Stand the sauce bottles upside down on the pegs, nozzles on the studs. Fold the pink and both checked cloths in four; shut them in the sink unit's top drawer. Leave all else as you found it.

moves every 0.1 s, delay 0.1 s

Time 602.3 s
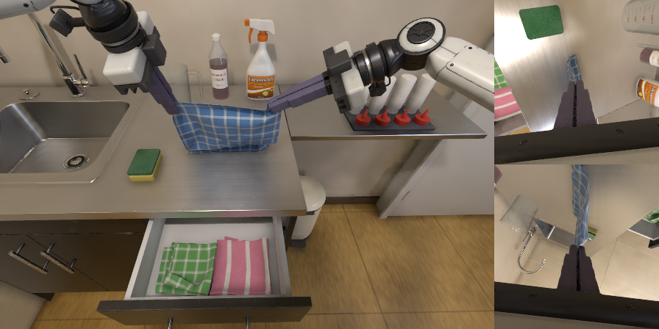C546 R513567356415551514500525403002e608543282 L459569356513593535500465594002e394515283 E500546

R500509485498499500500 L499509485497500500500
R501508485497499500500 L499509485496500500500
R500508485497500500500e508500493 L500509485496500500500
R501509485498500500500e509499492 L500509485497500500500
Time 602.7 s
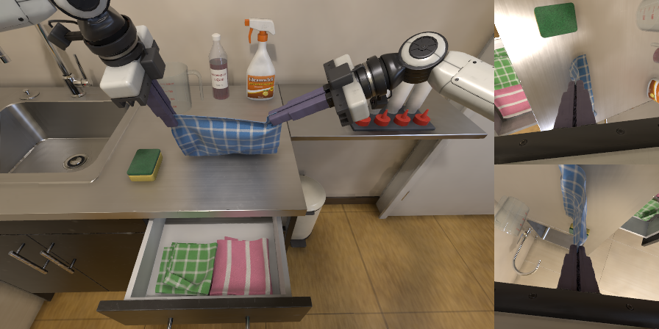C546 R512571349415552512500522402002e612544279 L459573349513594530500470595002e392517281 E500546

R500508485498500500500 L500508485497500500500
R500509485497500500500 L500508486497501500500
R500509485 L500509486496500500500
R501508486498500500500 L500509486496500500500
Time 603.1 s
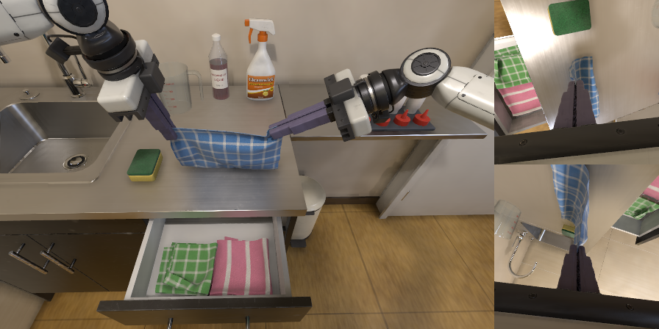C546 R512575342415552510500519402002e615545275 L459577343514596526500474597002e390518280 E500546

R501508486497500500500 L500508485497500500500
R500508485497499500500 L500507485497500500500
R500507485498499500500 L500507486497500500500e497499497
R500507486498500499500 L499507487497500500500
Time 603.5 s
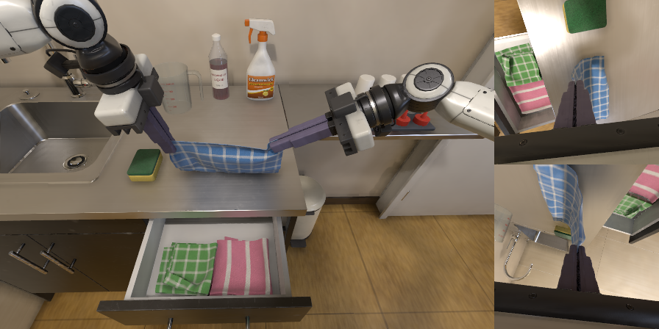C546 R513578336415552508500516401002e618547272 L459581336514597522500478598002e388519279 E500546

R500507486497500499500 L500507486497500500500
R500507486497500500500 L500508486496500500500
R501508487 L500507486496500500500
R501507486498500500500 L500507486497500500500
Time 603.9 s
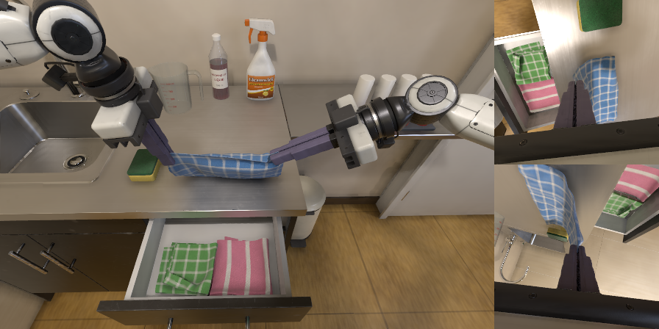C546 R513581330415552507500513401002e620547269 L459584330514598517500483599002e387520278 E500546

R500506486497500500500 L500506486497500500500
R500507486497500500500e504498495 L499506487497500500500
R500507487498499500500 L500506488497500500500
R501505489498499500500 L500506488497500500500
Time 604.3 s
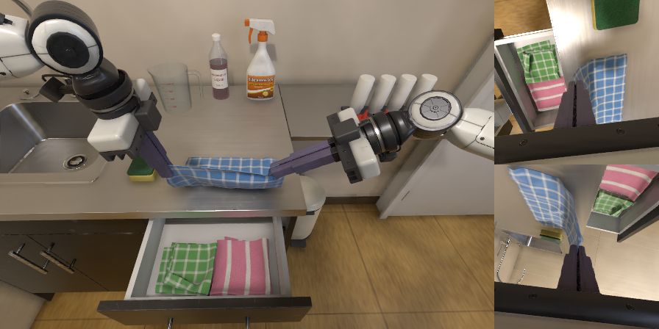C546 R512584324415552505500509400002e622547267 L459586324514598513500487599002e386521277 E500546

R501505490 L500505490497500500500
R500504492 L500504493
R500503495499500500500 L499503495
R500502497 L499502497499501500500
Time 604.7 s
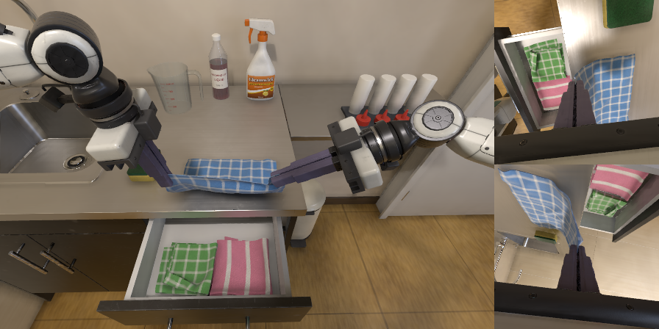C546 R513586320415552503500507400002e623548265 L459588321514598511500489599002e385522276 E500546

hold
hold
R501500500
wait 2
R500500501
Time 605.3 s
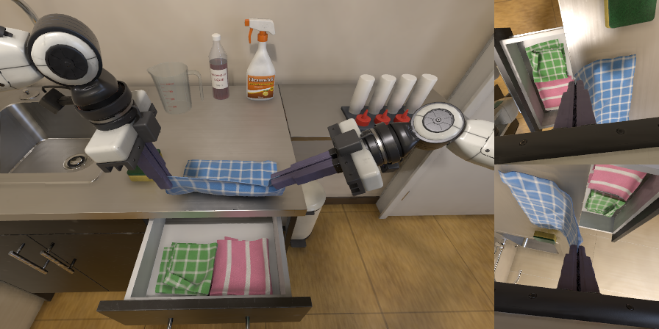C546 R513586320415552503500507400002e623548265 L459589321514599510500490600002e385522276 E500546

R500500502500500499500 L500499502500500501500
R500499504499501499500 L500499505
R501499506499501499500 L500499506
R501499508500501499500 L500499508499500501500
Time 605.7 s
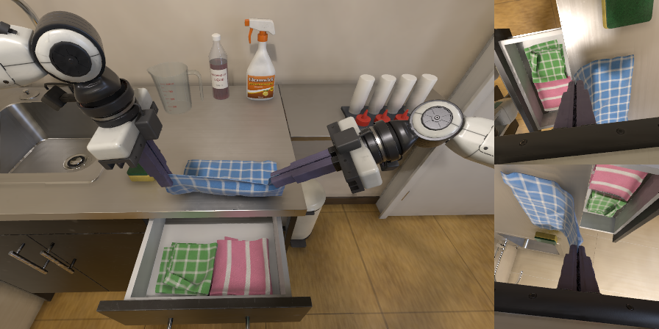C546 R513586322415553504500506400002e622548266 L459588322513599510500490600002e386522277 E500546

R500499509500501498500 L500499510499501501500e508495506
R500499511499501498500 L501499512499501501500
R501499512499502498500 L501498513499501501500
R501499512500502498500 L500499513
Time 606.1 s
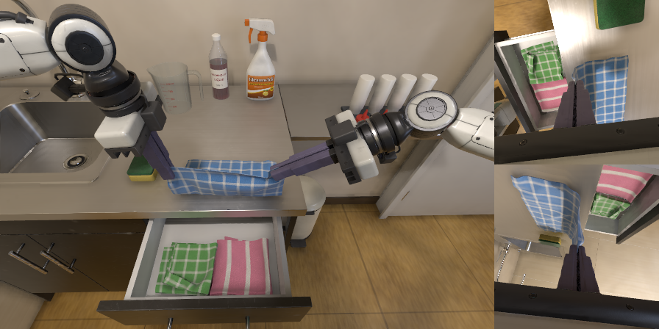C546 R513585326417555505498505400002e621547269 L459588327512599508502492600002e389521280 E500546

R501500512500502498500 L500499513500501501500
R500500512 L500500513499501501500
R500501512499501499500 L500501513
R501503512 L501502513
